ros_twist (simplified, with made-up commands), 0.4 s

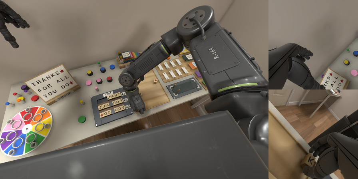R 296 -81 31, 0 0 -100, -96 -29 0, 31, tips 12 17 104, 20 61 105, 5 61 105, -8 34 56, -18 32 49. L 482 260 393, 0 0 -100, -100 0 0, 81, tips 13 10 103, 18 -89 104, 3 -90 105, -11 -90 102, -24 -88 86. Base. Head -13 61. Camera 117 -13 586, 47 -10 -88, -22 -98 0

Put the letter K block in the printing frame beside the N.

right_twist: {linear: {x: -0.001, y: 0.000, z: 0.013}, angular: {x: 0.00, y: 0.00, z: 0.00}}
right_gripper: {position: 0.022}
right_thumb: {thumb_x: -0.001, thumb_y: 0.004, thumb_z: 0.000}
right_index: {index_x: 0.000, index_y: 0.002, index_z: 0.000}
right_middle: {middle_x: 0.000, middle_y: -0.005, middle_z: 0.000}
right_ring: {ring_x: 0.000, ring_y: 0.000, ring_z: 0.000}
right_little: {little_x: 0.000, little_y: 0.000, little_z: 0.000}
left_twist: {linear: {x: 0.000, y: 0.000, z: 0.000}, angular: {x: 0.00, y: 0.00, z: 0.00}}
left_gripper: {position: 0.081}
left_thumb: {thumb_x: 0.000, thumb_y: 0.000, thumb_z: 0.000}
left_index: {index_x: 0.000, index_y: 0.000, index_z: 0.000}
left_middle: {middle_x: 0.000, middle_y: 0.000, middle_z: 0.000}
left_ring: {ring_x: 0.000, ring_y: 0.000, ring_z: 0.000}
left_little: {little_x: 0.000, little_y: 0.000, little_z: 0.000}
cmd_vel: {linear: {x: 0.000, y: 0.000}, angular: {z: 0.000}}
head: {pan: 0.00, tilt: 0.00}
